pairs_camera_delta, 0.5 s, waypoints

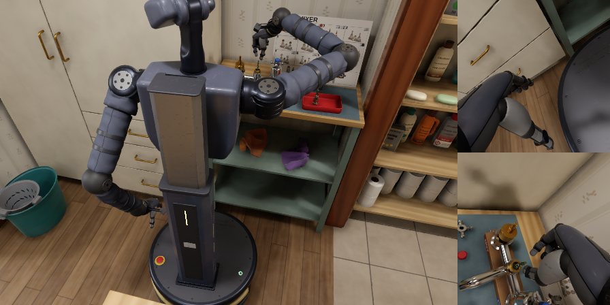R 134 -436 1412, -2 73 68, -53 -58 62, 11, tips 15 28 125, 15 64 126, 7 44 75, -10 40 66, -22 39 60. L -351 304 1519, -1 73 68, -16 67 -72, 96, tips 15 12 123, 21 -106 124, 4 -106 125, -13 -107 122, -28 -104 102. Base. Camera 1673, 1 -73 -68

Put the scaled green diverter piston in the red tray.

R: position x=-1 y=+38 z=+36 rotation rx=+0.0 ry=+0.0 rz=-0.1 grip=+1 thumb thumb_x=+0 thumb_y=-1 thumb_z=+0 index index_x=+0 index_y=+1 index_z=+0 middle middle_x=+0 middle_y=+0 middle_z=+0 ring ring_x=-1 ring_y=+0 ring_z=-1 little little_x=+0 little_y=+0 little_z=+0 | base forward=+0 left=+0 turn_left=+0.0
